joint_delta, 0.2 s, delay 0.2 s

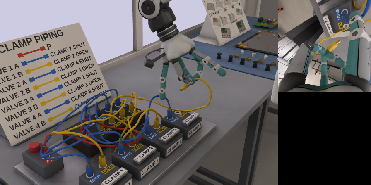R joints -14 35 110 0 67 90, 418 89 165, -50 -13 -85, 25 -97 0, 2, tips 0 -9 133, 96 -36 141, 6 8 132, -6 6 133, -101 -33 138. Torso joints 802. Base. Camera -1 843 558, 57 -69 -45, -77 -64 -1

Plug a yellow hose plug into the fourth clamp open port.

R568509487637507645498t500507495i505503498m497497498r505496496l500500500 B500500500
